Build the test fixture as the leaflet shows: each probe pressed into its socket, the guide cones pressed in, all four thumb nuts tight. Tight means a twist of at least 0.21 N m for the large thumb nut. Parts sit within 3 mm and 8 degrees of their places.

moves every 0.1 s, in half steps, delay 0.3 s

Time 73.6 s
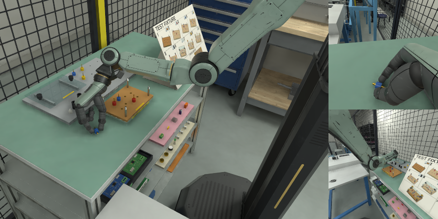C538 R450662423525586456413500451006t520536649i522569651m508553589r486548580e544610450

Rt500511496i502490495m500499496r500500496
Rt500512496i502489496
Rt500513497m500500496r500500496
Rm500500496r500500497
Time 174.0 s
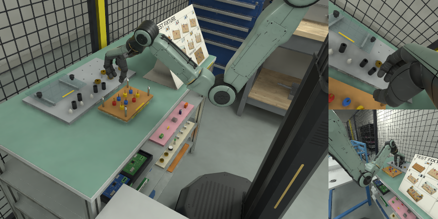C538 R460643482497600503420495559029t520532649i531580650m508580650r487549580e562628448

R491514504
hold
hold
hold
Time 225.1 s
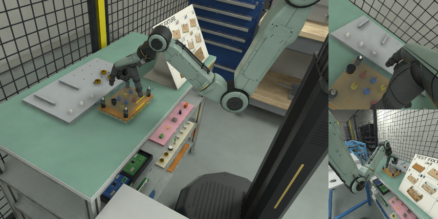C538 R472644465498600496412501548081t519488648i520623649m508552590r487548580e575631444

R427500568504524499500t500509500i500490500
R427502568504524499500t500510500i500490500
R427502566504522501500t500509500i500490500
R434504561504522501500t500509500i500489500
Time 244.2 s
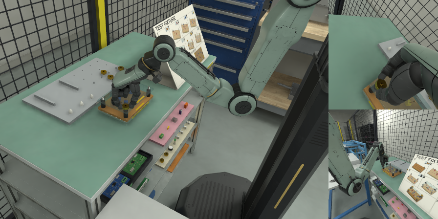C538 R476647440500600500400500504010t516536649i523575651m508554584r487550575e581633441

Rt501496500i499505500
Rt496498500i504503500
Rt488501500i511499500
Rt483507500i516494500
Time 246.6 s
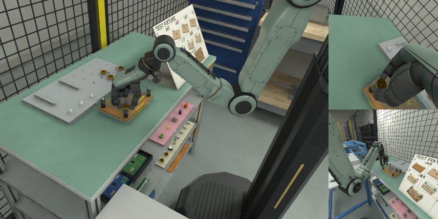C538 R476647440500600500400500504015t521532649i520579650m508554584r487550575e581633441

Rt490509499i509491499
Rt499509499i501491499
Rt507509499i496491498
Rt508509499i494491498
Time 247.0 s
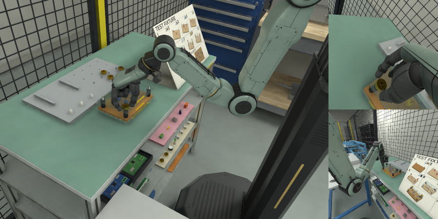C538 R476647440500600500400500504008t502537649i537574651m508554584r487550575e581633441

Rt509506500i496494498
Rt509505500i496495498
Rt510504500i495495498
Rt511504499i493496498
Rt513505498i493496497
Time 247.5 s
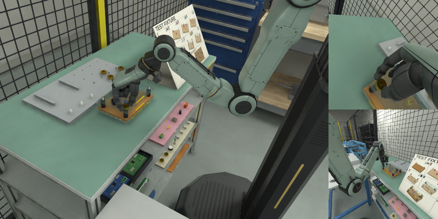C538 R476647440500600500400500504000t504542648i535569650m508554584r487550575e581633441

Rt514506498i493495497
Rt513508498i493493498
R500500500t511509498
Rt508510497i497491498
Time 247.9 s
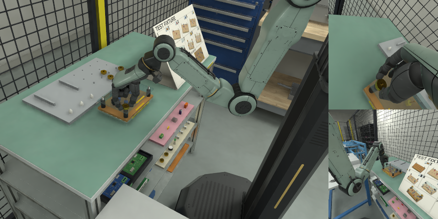C538 R476647440500600500400500504007t508538649i529573651m508554584r487550575e581633441

Rt503500499i498501499
Rt502497499i499504499
Rt500497499
Rt494499500i506502500
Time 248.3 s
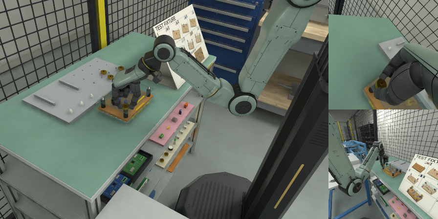C538 R476647440500600500400500504011t519535649i521576651m508554584r487550575e581633441

Rt486502500i512498500
Rt483507500i516493500
Rt487510500i512491500
Rt495509500i504491500
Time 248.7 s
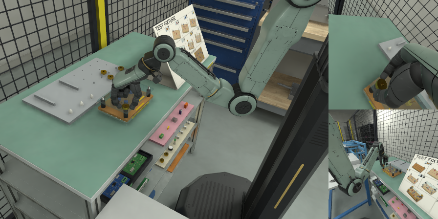C538 R476647440500600500400500504016t519532648i522580650m508554584r487550575e581633441

Rt503510500i497491499
Rt508510499i494490498
Rt509507500i495494498
Rt509505499i496495498
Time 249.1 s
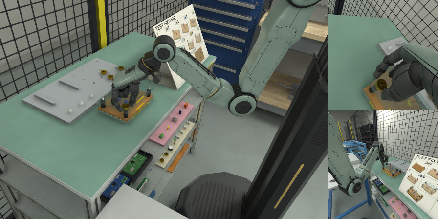C538 R476647440500600500400500504005t502539649i538573650m508554584r487550575e581633441

Rt510505499i496496498
Rt511505499i495496498
Rt512505499i494496498
Rt512506498i493496497
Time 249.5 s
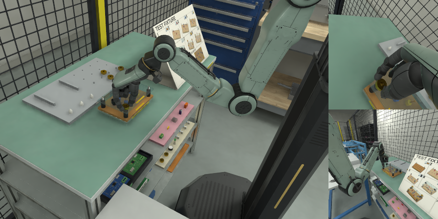C538 R477647440500600500400500504000t504542649i534569650m508554584r487550575e581633441

Rt512507497i493494497
Rt511508497i494493497
Rt510509498
Rt505500500i498501500
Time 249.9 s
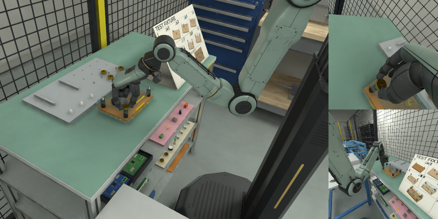C538 R476647440500600500400500504007t511537649i528573651m508554584r487550575e581633441

Rt503497500i499504500
Rt502496499i499505500
R500500500t497497500i502503500
Rt489501500i509499500
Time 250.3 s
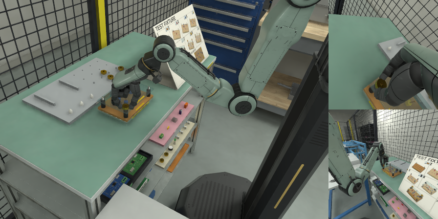C538 R476647440500600500400500504011t519535649i521576650m508554584r487550575e581633441

Rt483506500i515494500
Rt484509500i515491500
Rt492509500i508492500
Rt501509500i500492499
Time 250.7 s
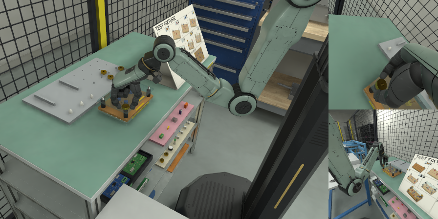C538 R476647440500600500400500504016t516532649i524580650m508554584r487550575e581633441

Rt507510499i495491498
Rt508509499i494491498
Rt509505500i496495499
Ri496496498
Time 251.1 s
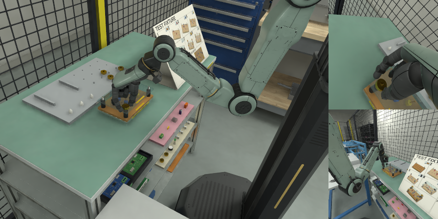C538 R476647440500600500400500504001t502542649i538570650m508554584r487550575e581633441

Rt510504499i495496498
Rt511504498i493496497
Rt513505498i493496498
Rt513506498i493495497
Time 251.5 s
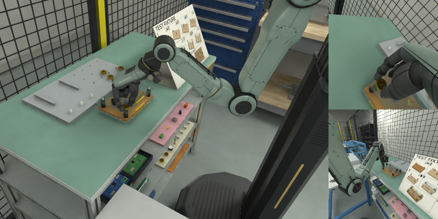C538 R476647440500600500400500504000t505542649i534569651m508554584r487550575e581633441

Rt513508498i494494498
Rt511509498i495492498
hold
Rt503499499i498502499
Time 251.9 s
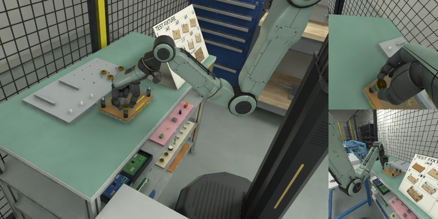C538 R476647440500600500400500504009t512536649i527574651m508554584r487550575e581633441

Rt502496499i500504499
Rt499496499
Rt492499500i507501500
Rt485504500i513496500
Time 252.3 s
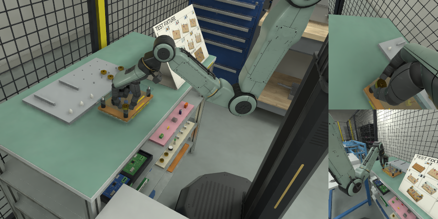C538 R476647440500600500400500504012t520535649i520577651m508554584r487550575e581633441

Rt483508500i516492500
Rt489509500i511491500
Rt497509500i503492500
Rt505510500i496491499
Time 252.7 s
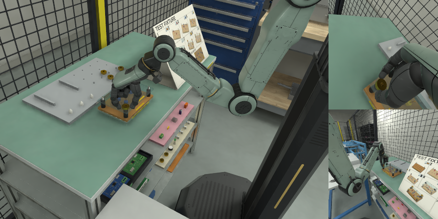C538 R476647440500600500400500504015t512533649i528579650m508554584r487550575e581633441

Rt508510499i494491497
Rt509506500i496494498
Ri496495498
Rt510505499i495496498
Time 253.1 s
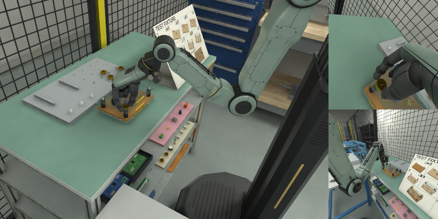C538 R476647440500600500400500504000t503542649i537568650m508554584r487550575e581633441

Rt511505499i494496498
Rt512505498i493496497
Rt512506498i492495498
Rt513508497i493494497
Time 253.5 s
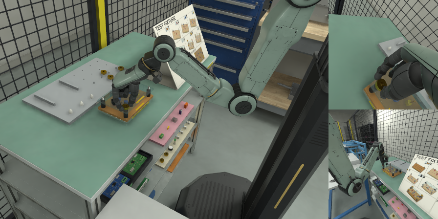C538 R476647440500600500400500504002t505541649i534570650m508554584r487550575e581633441

Rt511509498i494492498
Rt509510498
Rt504500500i498501500
Rt502497499i499504499
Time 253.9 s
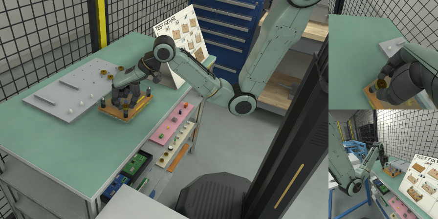C538 R476647440500600500400500504010t514536649i525575651m508554584r487550575e581633441

Rt501496499i500504499
Rt495498500i504503500
Rt488501500i511499500
Rt483507500i516494500
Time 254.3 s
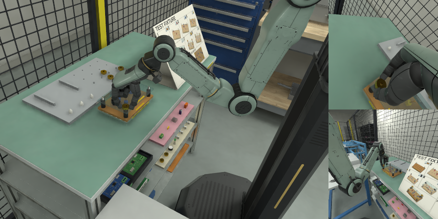C538 R476647440500600500400500504013t520534649i520578650m508554584r487550575e581633441

Rt485509500i514491500
Rt494509500i506491500
Rt502510499i498491499
Rt508510499i494490498
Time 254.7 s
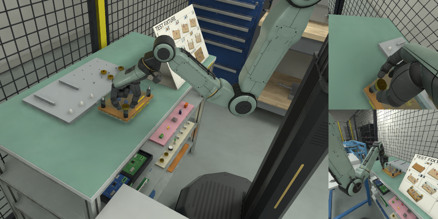C538 R476647440500600500400500504013t509534649i532578650m508554584r487550575e581633441

Rt509506500i495494499
hold
Rt509505499i496496498
Rt510505499i495496498
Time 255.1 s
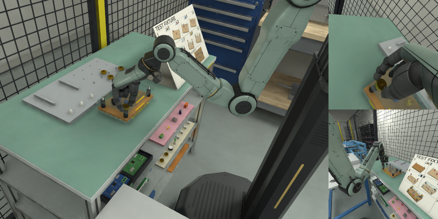C538 R476647440500600500400500504000t503543649i536567650m508554584r487550575e581633441

Rt511505498i493497497
Rt512505498i492496497
Rt513506498i493495498
R500500500t512508498i494493498
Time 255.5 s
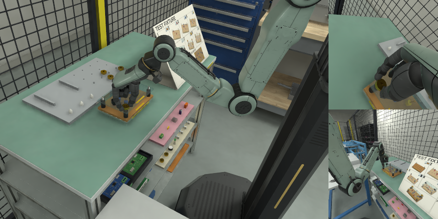C538 R476647440500600500400500504003t506540649i533570651m508554584r487550575e581633441

Rt510509498
Rt505500500i497500500
Rt504498499i499503499
Rt502496499i499504499
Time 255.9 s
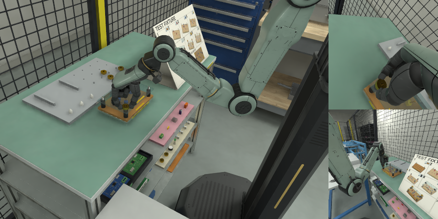C538 R476647440500600500400500504010t515536649i523575651m508554584r487550575e581633441

Rt498497499i501503499
Rt490500500i508501500
Rt484505500i514496500
Rt484509500i516492500
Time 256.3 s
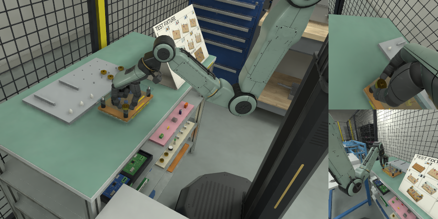C538 R476647440500600500400500504014t521533648i521578650m508554584r487550575e581633441

Rt490509500i509491500
Rt499509500i501491500
Rt506510500i495491499
Rt508509499i494491498
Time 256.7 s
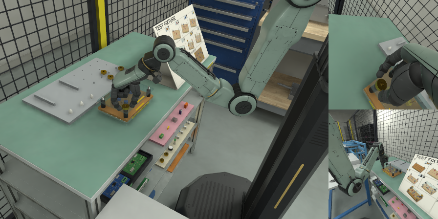C538 R476647440500600500400500504010t505536649i535576650m508554584r487550575e581633441

Rt509506500i496494498
Rt509505500i496495498
Rt510504499i495496497
Rt511504499i494496498
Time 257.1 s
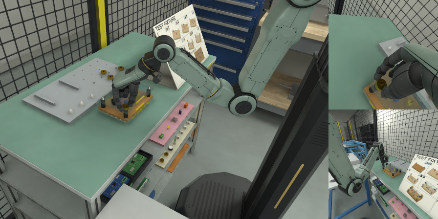C538 R476647440500600500400500504000t503543649i535569651m508554584r487550575e581633441

Rt512505498i493496497
Rt513506498i493495498
Rt513507498i493494498
Rt512509498
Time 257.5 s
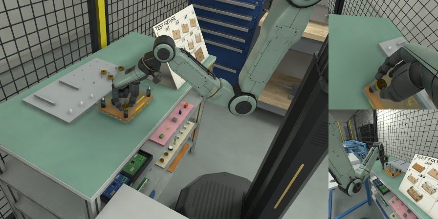C538 R476647440500600500400500504004t506540649i532572650m508554584r487550575e581633441

Rt510510498
Rt504499499i498501499
Rt502496499i498504499
Rt500496499i499504499
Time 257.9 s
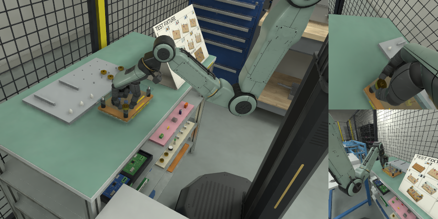C538 R476647440500600500400500504011t516536649i522576651m508554584r487550575e581633441

Rt494498500i505502500
Rt487503500i513498500
Rt483508500i516493500
Rt487510500i512491500
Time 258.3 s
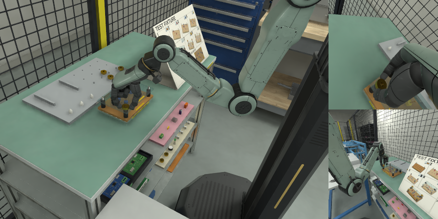C538 R476647440500600500400500504015t520532648i520579650m508554584r487550575e581633441

Rt495509500i504491500
Rt503509500i497491499
Rt508509499i494490498
Rt509506500i495494499
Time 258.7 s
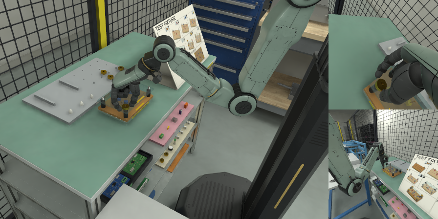C538 R476647440500600500400500504007t503538649i537574650m508554584r487550575e581633441

Ri496495498
Rt510505499i496495497
Rt511505499i495496497
Rt512505498i493496497
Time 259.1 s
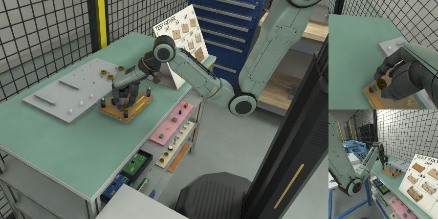C538 R476647440500600500400500504000t503542649i535569651m508554584r487550575e581633441

Rt513506498i493495498
Rt513507498i493494498
Rt512509498i494492498
Rt510510498
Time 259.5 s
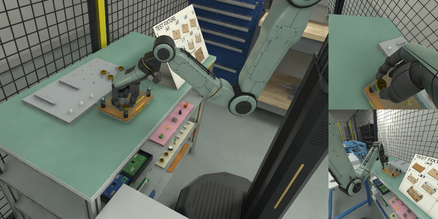C538 R476647440500600500400500504006t507539649i531573650m508554584r487550575e581633441

Rt505501499i498500499
Rt503498499i499503499
Rt502496499i499504499
Rt497498500i502503500
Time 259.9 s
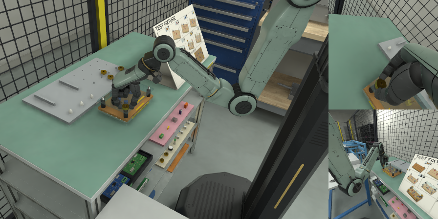C538 R476647440500600500400500504011t518535649i521576651m508554584r487550575e582633441

R500500500t489501500i510500500
Rt483506500i515495500
Rt484509500i515491500
Rt492509500i508491500
